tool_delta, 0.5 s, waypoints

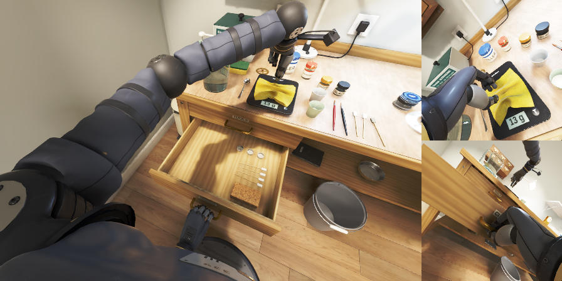R -37 651 176, 29 71 65, 28 -71 65, 0, tips 15 47 122, 21 52 126, 4 46 123, -12 47 120, -28 57 110. L 241 330 544, 1 100 1, -42 2 -91, 14, tips 15 -32 124, 23 -62 125, 7 -61 125, -10 -41 66, -22 -39 59. Camera 672, 0 79 61, 100 0 0

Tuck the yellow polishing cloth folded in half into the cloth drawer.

R500500500500500500500t504521489i498479491m501495498r500500500l501498499 L499496508500500500552t500526500i500474500m500474500r500500499l500500500
